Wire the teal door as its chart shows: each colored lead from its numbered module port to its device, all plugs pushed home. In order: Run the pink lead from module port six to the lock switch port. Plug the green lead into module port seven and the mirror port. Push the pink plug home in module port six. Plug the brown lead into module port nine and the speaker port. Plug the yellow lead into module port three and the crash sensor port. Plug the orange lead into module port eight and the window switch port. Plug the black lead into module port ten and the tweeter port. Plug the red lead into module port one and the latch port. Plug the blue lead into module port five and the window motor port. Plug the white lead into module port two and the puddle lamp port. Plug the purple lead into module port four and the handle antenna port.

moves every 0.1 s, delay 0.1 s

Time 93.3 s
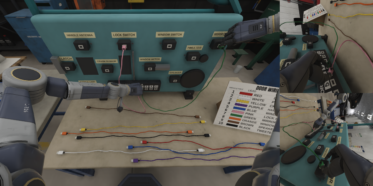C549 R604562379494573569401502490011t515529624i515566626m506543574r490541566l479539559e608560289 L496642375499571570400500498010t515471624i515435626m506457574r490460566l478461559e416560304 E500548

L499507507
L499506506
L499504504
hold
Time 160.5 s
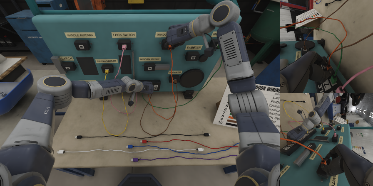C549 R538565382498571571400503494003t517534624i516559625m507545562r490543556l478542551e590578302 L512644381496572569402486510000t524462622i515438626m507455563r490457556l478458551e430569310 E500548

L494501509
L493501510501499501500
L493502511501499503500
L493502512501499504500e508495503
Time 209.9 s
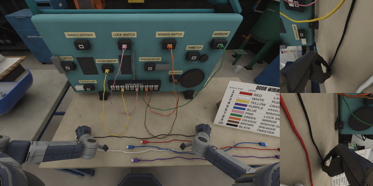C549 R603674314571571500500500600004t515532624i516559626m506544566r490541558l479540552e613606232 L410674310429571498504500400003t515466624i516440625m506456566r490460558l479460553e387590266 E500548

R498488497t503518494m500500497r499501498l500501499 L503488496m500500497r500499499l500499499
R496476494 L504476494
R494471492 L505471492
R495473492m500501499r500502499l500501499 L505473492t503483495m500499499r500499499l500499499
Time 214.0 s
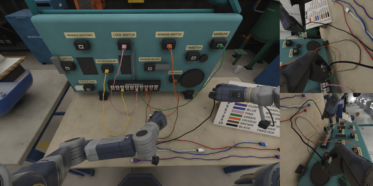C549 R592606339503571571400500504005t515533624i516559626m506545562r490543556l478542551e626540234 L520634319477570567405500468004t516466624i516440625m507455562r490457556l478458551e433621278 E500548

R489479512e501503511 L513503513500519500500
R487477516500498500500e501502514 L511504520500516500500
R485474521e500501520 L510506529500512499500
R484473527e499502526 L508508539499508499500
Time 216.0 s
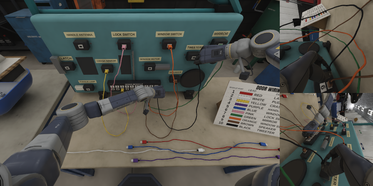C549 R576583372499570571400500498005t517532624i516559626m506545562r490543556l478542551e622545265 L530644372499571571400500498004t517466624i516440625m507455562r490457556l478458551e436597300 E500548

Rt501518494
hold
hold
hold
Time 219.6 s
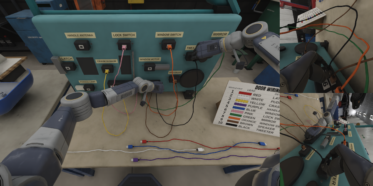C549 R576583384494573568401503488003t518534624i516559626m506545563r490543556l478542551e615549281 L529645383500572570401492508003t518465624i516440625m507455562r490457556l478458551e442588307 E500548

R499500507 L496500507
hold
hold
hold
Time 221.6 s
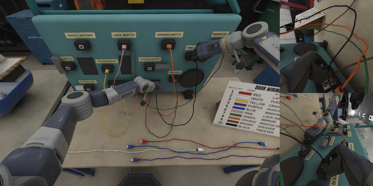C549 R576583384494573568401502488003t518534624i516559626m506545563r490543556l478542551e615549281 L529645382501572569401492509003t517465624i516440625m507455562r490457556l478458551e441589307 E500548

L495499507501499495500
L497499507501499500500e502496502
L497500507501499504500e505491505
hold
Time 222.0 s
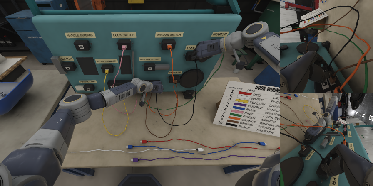C549 R576583384494573568401502488003t518534624i516559626m506545563r490543556l478542551e615549281 L529645382502572569400495509003t517465624i516440625m507455562r490457556l478458551e441588307 E500548

hold
hold
R499500503 L497499503
R498499499 L498499499
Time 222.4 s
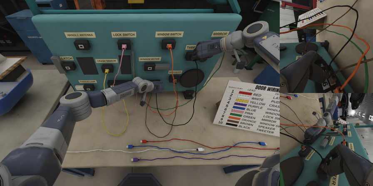C549 R576582383494573568401502488003t518534624i516559626m506545563r490543556l478542551e615549280 L529644382501572569401494508003t517465624i516440625m507455562r490457556l478458551e441588308 E500548

R498498497t501529488m500500499 L499499497
R498498496 L499499496
hold
hold
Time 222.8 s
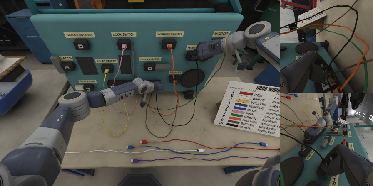C549 R576582381494573568401502489004t517533624i516559626m506545562r490543556l478542551e616549276 L529644380501572570401494508003t516465624i516440625m507455562r490457556l478458551e440587306 E500548

Rt502530487
L499498497
R498498498 L499498498
R498498499 L499499499
R498499500t501516495i503484494 L499499500t498486495i503517494
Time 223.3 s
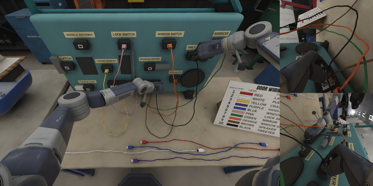C549 R576582381494573568401502489004t517533624i516559626m506545562r490543556l478542551e616549276 L529644380501572570401493508003t516465624i516440625m507455562r490457556l478458551e440587305 E500548

R498499501t499500500i500499500 L499499501t500499500i500500501
Rt500499500i500501500 Lt500501500i500498500
Rt500498500i500503500 Lt500502500i500498500
R499499500t500497499i500504499 L498499499t499502500i500498499
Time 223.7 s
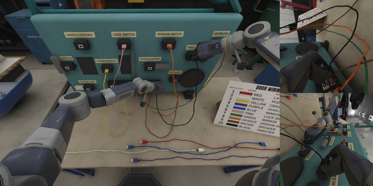C549 R576582382494573568401502489008t518530625i516561626m506545562r490543556l478542551e616549278 L529644381501572570401493508006t517467624i516437626m507455562r490457556l478458551e440587306 E500548

R499497497t499496500i499505500m500500502r500499502l500499501 L498498497
R499494491t498497500m500497504r500496504l501498505 L498495491t499503500
R500490484500501500500t498500500m500500505r500499505l500499504 L499489482
R499489476500502500500m500498506r500499503l501498504 L500487469
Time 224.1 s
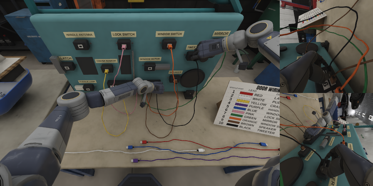C549 R576580378494573568401502489013t516527624i515566626m506543566r490541560l478540554e618547274 L529642377501572570401493508009t516469624i516436625m507455562r490457556l478458551e437587305 E500548

R499491469500503500500m500500507r500501504l500499504e514504474 L500488457i500501500m500500502r500501502l500501501
R500495465500506500500l501499504 L500490450m500503504r500504504l500500503
R501498463500508500500m500501504r500500503 L500490447m500501505r500501505l500501503
R501500461500511500500r500500502 L500491447500499500500m500501508r500501503l501502506e488515490
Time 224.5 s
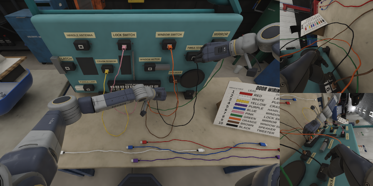C549 R576579365500573569400503498012t515528624i515566626m506543573r490541564l479539559e624547260 L529638357501571570401494508008t515470624i516436625m507457566r490459559l478459553e429592301 E500548

R501503458500514500500l500500501e509491453 L500491448500497500500r500499504
R502507456501517500500t500498500i500501499r500499501e506494451 L500492450500494500500t499504500i499497500m500500505l500500503
R503510456501518500500r500499501e503498452 L500492455500489500500r500500503l500500502
R504514457500518500500i500501500e500500455 L500493461500485500500m500500502
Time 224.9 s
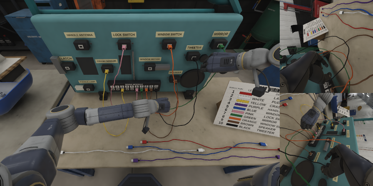C549 R579581347517572567403503522013t515527624i515566625m506543574r490540566l479539560e627543238 L529634336495571570400494499012t515473624i515434625m507457573r490459564l478460558e429600297 E500548

R506517459500519500500e497498456 L499494466501482500500i500499500r500500502
R508521461500519500500e495500459 L497496471501481500500i500499500r500501502
R510523462500519500500e493502462 L496497476500482500500
R508520470500515501500e494507471 L496499482500485500500
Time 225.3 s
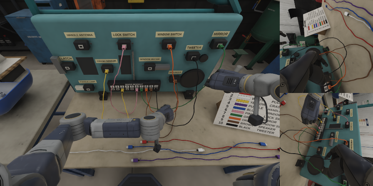C549 R583590329536572560413502549014t515526624i515567626m506543574r490540566l479539560e625543220 L528632324477571567404495472014t515474624i515433625m507457574r490460566l478461559e439607294 E500548

R505512482500509501500e497510484 L497500489501490501500
R503507491500506500500e500510493 L497500495501494501500
R503506493500505499500 L497500497500496500500
R502506493500504499500 L497500497500497500500
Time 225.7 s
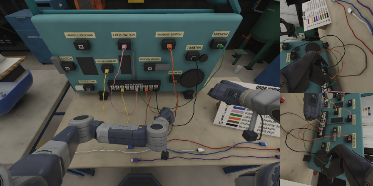C549 R586595324542571556419502558014t515526624i515567626m506543574r490540566l479539560e624547214 L526632321469571564408495461014t515474624i515433625m507457574r490460566l478461559e443609294 E500548

R502505492500503500500e500521494 L497499496500496500500
R502505491500504500500e502543493 L497499495500496500500
R502505493500504500500e500566499 L498500496500496500500
R502505494500504500500e493585505 L498500496501496500500
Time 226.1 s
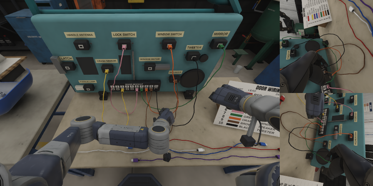C549 R587597321545571554422501563014t515526624i515567626m506543574r490540566l479539560e624565212 L526632319466571562410495456014t515474624i515433625m507457574r490460566l478461559e445609293 E500548

R504507492500505499500e480593509 L497501496501496500500
R506509489500506499500e468589510 L495501496500495500500
R506511488500507500500e456583514 L494500496500493500500
R506512488500508500500e446576518 L494500495500492500500
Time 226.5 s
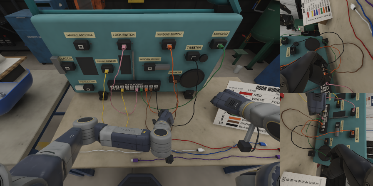C549 R590601317549571551427501569014t515526624i515567626m506543574r490540566l479539560e610604215 L524632318461570559414495449014t515474624i515433625m507457574r490460566l478461559e447610293 E500548

R507512488500508499500e440564521 L494500495501493500500
R508513488500508499500e434554523 L493501496501493499500
R510515487500510500500e426545525 L491502496500491499500
R512517486499510500500e421534526 L490502496500490500500
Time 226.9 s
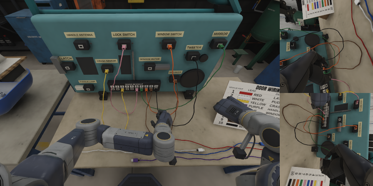C549 R594607312555571544437500578014t515526624i515567626m506543574r490540566l479539560e581629224 L521633316455571554421496439014t515474624i515433625m507457574r490460566l478461559e450612291 E500548

R513518486499510499500e423522525 L489502496501490500500
R516522485500512499500 L486504496501488500500
R522526484500516500500 L482506496501486500500
R526530483500518500500e437494517 L478507495500484500500
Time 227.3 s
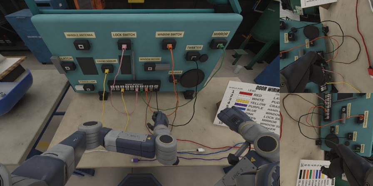C549 R603617305562571533453500588014t515526624i515567626m506543574r490540566l479539560e546635236 L515635314446570546433497426014t515474624i515433625m507457574r490460566l478461559e451614289 E500548

R530533482500518499500e454492506 L474508496500482500500
R534535483500518499500e472493498 L472510496501482500500e494516482
R538533485500519500500e490497493 L471511496501482499500e493527464
R541530488501518500500e504500492 L470513495501482500500e494531454
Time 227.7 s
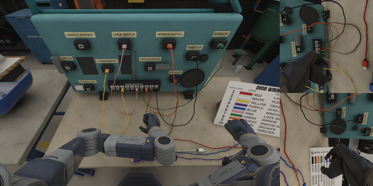C549 R618633298568572515478501598014t515526624i515567626m506543574r490540566l479539560e533632236 L503639312436571530455498411014t515474624i515433625m507457574r490460566l478461559e449622280 E500548

R543528491501516499500e513503496 L469514494501482500500e495525455
R545526493501512499500 L471514494501483500500e495519462
R547524494501508499500 L472515494501484500500e496514467
R549521495501504499500 L474516494501484500500e497510471
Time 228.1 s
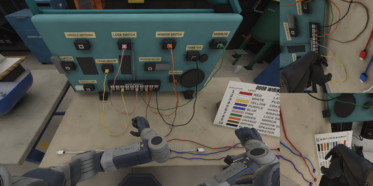C549 R637645294570571502496501600014t515526624i515567626m506543574r490540566l479539560e541634236 L490646309431571513480499402014t515474624i515433625m507457574r490460566l478461559e447631262 E500548

R550518497501502499500 L476516493501485500500e498507475
R551516498 L480516491501487500500e498506478
R552514500 L483516490501491500500
R548510500e542497503 L487515490501495501500
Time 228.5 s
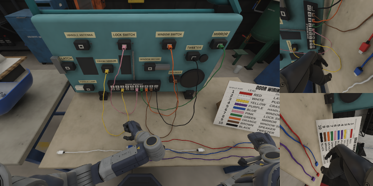C549 R659654293570571501498501600014t515526624i515567626m506543574r490540566l479539560e559635235 L480653305430571501499500400014t515474624i515433625m507457574r490460566l478461559e446634251 E500548

R537506501 L491512492500497501500
R524502502 L495507495
R511499501 L497503497
hold
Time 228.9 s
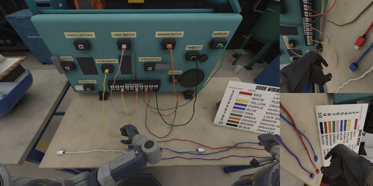C549 R670657293570571501498501600014t515526624i515567626m506543574r490540566l479539560e568633237 L478657303429570499502500400014t515474624i515433625m507457574r490460566l478461559e445634247 E500548

hold
hold
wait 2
R500498500
hold
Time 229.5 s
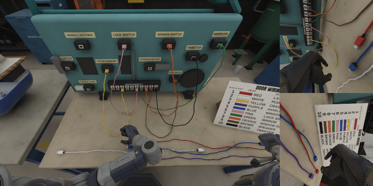C549 R670656293571571501498500600014t515526624i515567626m506543574r490540566l479539560e569633237 L478657303429570499502500400014t515474624i515433625m507457574r490460566l478461559e445634247 E500548

hold
hold
B500497500
B500487501
B500472501
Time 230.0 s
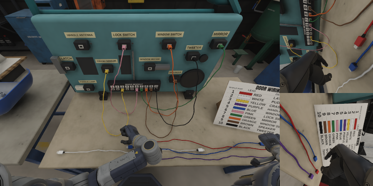C549 R670656293571571501498500600014t515526624i515567626m506543574r490540566l479539560e571633237 L478657303429570499502500400014t515474624i515433625m507457574r490460566l478461559e447634247 E500548

B500459502
B500451502
B500449502
R500499499 B501454501
